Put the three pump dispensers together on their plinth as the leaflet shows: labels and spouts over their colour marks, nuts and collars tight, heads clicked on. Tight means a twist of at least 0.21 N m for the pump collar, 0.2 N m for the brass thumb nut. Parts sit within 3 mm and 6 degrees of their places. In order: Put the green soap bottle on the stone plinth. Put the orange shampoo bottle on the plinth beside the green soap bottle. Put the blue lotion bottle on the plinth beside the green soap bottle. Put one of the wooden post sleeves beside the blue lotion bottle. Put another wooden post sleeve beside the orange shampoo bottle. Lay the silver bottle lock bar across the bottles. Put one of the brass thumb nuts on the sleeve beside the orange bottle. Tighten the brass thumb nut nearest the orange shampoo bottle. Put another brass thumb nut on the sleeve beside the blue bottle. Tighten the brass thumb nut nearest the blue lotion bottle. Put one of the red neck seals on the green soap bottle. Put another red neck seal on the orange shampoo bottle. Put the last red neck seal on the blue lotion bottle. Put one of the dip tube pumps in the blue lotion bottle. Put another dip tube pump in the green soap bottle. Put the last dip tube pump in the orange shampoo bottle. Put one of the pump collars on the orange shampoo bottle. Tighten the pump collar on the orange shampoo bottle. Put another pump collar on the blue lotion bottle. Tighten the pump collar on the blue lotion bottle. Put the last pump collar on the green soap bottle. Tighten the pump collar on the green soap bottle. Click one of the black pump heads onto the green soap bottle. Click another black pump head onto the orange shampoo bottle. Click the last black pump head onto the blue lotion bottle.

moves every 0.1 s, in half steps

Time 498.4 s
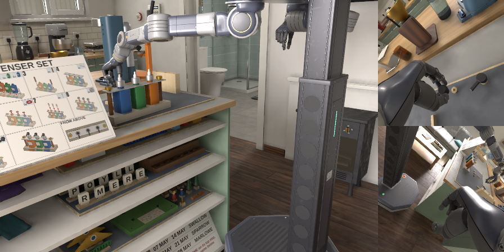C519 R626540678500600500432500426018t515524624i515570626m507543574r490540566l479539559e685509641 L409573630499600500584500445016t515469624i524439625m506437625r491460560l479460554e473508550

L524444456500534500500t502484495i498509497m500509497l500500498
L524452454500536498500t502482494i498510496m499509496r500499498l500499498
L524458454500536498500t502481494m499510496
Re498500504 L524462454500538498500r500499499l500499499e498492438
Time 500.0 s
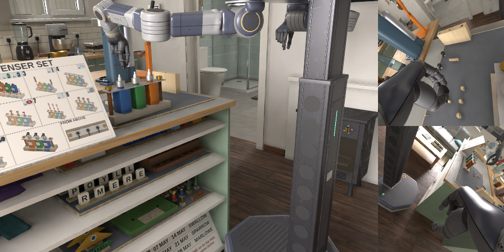C519 R626540677500600500432500426018t515524624i515570626m507543574r490540566l479539559e685509641 L430543589500600500486500401016t515469624i524440625m506438625r490457556l478459551e473505509

L524478454498536500500e503494492
L524480454498536500500e503496492
L526480453500536498500e502492496
L526482453500536498500
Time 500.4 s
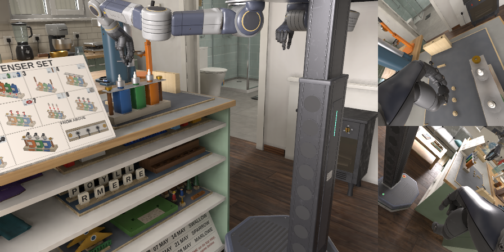C519 R626540677500600500432500426018t515524624i515570626m507543574r490540566l479539559e685509641 L434539581500600500463500407016t516469624i524440625m506438625r490457556l478459551e474504506

L524484454500536498500
L524486454500536498500
L524488454498536498500
L526492453498536500500
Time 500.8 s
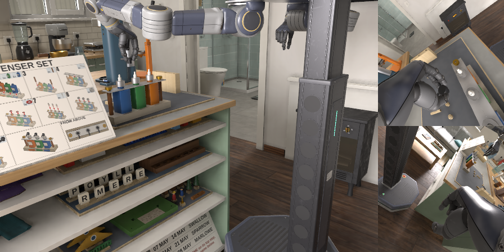C519 R626540677500600500432500426018t515524624i515570626m507543574r490540566l479539559e685509641 L440536570500600499436500423016t516469624i524440625m506438625r490457556l478459551e475503504

L526496453500536500500e501492492
L524506456500536498500e507496489
L522516460500532498500t501484495i499508497m500508497e507496487
L515524472498520498500t501486496i499507498m500507497e505496489
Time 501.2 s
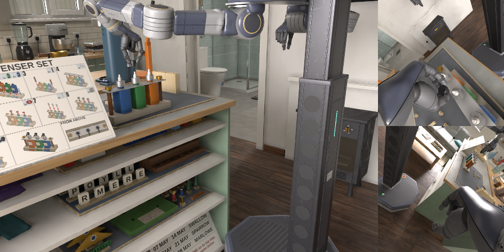C519 R626540677500600500432500426018t515524624i515570626m507543574r490540566l479539559e685510641 L444538561500600500419500441016t515470624i524440625m506438625r490457556l478459551e476503501

L507524487498510500500t501484495i499508498m500508497e502496496
L503520494t500487496i499506498m500507497
L502506498
Lm499507497
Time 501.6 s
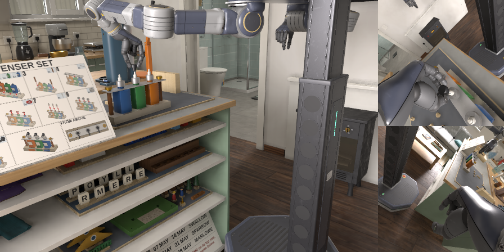C519 R626540677500600500432500426018t515524624i515570626m507543574r490540566l479539559e685509641 L445541560500600499418500443016t515470624i524440625m507438625r490457556l478459551e477503500

Lt501487496
hold
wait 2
L502500500
hold
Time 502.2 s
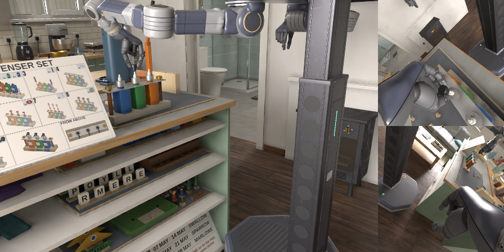C519 R626540677500600500432500426018t515524624i515570626m507543574r490540566l479539559e685509641 L445541560500600499418500443016t515470624i524440625m506438625r490457556l478459551e477503500

hold
hold
L502500498502498502500
L504500496
L504506496502498502500
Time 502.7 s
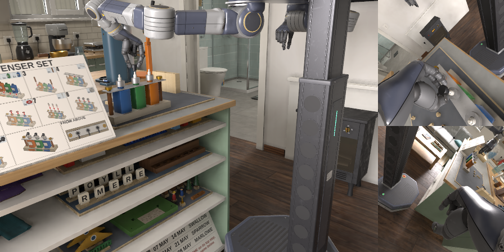C519 R626540677500600500432500426018t515524624i515570626m507543574r490540566l479539559e685509641 L445542560499600500418499442016t515470624i524440625m506438625r490457556l478459551e477503499

L502512498
L502514498
L502512498
L502514498t501486496i498507498
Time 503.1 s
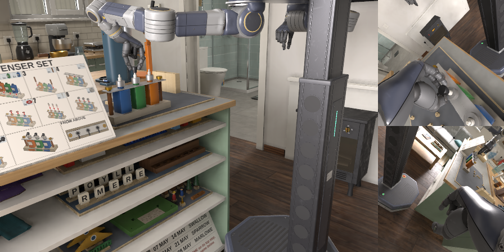C519 R626540677500600500432500426018t515524624i515570626m507543574r490540566l479539559e685509641 L445544560499600500419499442016t515470624i524440625m506438624r490457556l478459551e477505498

L500516498t501483495m500508497
L500516498t502481494i498508497m500509496
L500518498t502480494i498509497
hold
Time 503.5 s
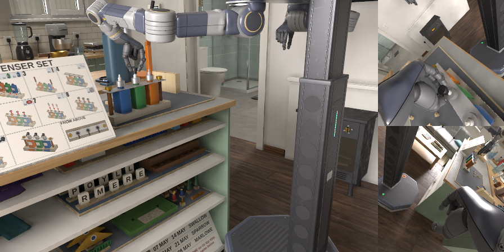C519 R627540677500600500432500426018t515524624i515570626m507543574r490540566l479539559e685509642 L445545560499600500419499442016t515470624i523440625m506439624r490457556l478459551e477506498

hold
L500506500
L500500498
L500496498
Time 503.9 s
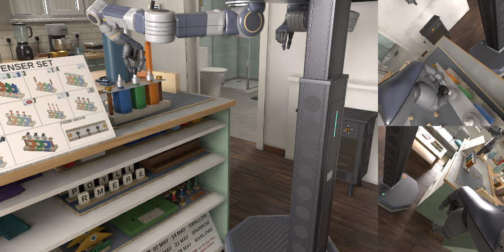C519 R626540677500600500432500426018t515524624i515570626m507543574r490540566l479539559e685509642 L445546560499600500419499442016t516470624i523440625m506439624r490457556l478459551e477506498

L500494498
L502494500t501484495i499508497m500508497
Lt500487496i499506498m500506498
Lt500486496i499507498
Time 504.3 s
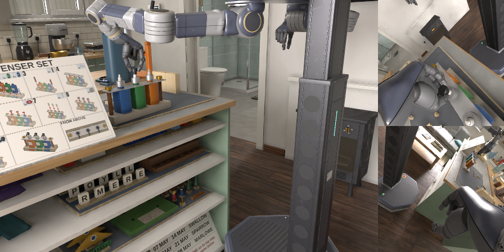C519 R626540677500600500432500426018t515524624i515570626m507543574r490540566l479539559e685509641 L445545560499600500419499442016t515470624i524439625m506438625r490457556l478459551e477506498

L502496498t500484495i499508498m500508497
Lt500487496i499506498m500507497
Lt500495499i499502499m500502499
Lt500501500i500499500m500499500
Lt500502500i500498500m500498500
L502494498t500503500i500497500m500497500
L502482498t500504500i500496500m500496500e500486502
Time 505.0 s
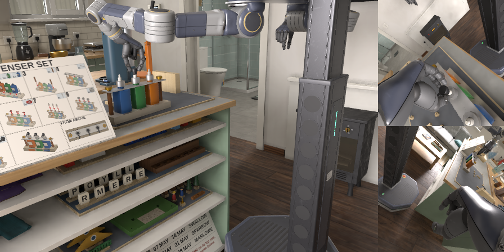C519 R626540677500600500432500426018t515524624i515570626m507543574r490540566l479539559e685509641 L445544560499600500419499442021t515472624i524437625m506436625r490457556l478459551e477506498

L502470502500498500500i500495500r500501502l500501502e498478504
L502468516500492500500t500506500i500492500m500493500r500500504l501503503
L499474534500482500500r500501504l500502505
L497488553500472500500r500502506l500501503
